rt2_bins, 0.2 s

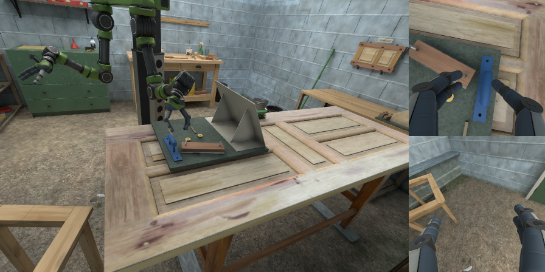R 596 -191 999, 83 12 -54, 14 -99 0, 126, tips 0 -75 146, 12 74 147, -12 74 147. L 309 735 939, 20 44 -87, 91 -41 0, 51, tips 0 35 145, 12 -34 146, -12 -33 146. Base. Camera 899 1270 1373, -72 -47 -51, -59 80 10

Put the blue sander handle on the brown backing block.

0 128 128 128 128 128 128 0 128 128 128 128 128 128 128 128 128 129 126 128 129 127 124 151 128 128 128 128 128 128 128 128 128 128 128 128
